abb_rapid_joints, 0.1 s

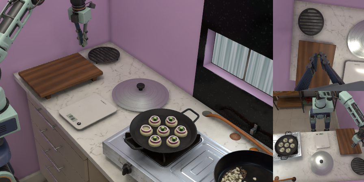R joints -22 51 11 62 -10 63 10, 611 306 186, 7 4 -100, 40 -92 0, 12. Torso joints 445. Base. Camera -231 -1235 1101, 50 65 -57, 80 -60 2
MoveAbsJ [-22.0,51.1,11.3,62.5,-10.0,62.8,9.5], vmax, fine, tool0;
g_MoveTo 12.3;
Set_torso [444.6];
Set_base [0.0,0.0,0.0];

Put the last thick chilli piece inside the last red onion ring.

MoveAbsJ [-18.1,45.0,10.5,70.6,-8.6,61.3,10.4], vmax, fine, tool0;
g_MoveTo 11.8;
Set_base [-0.1,0.1,0.0];
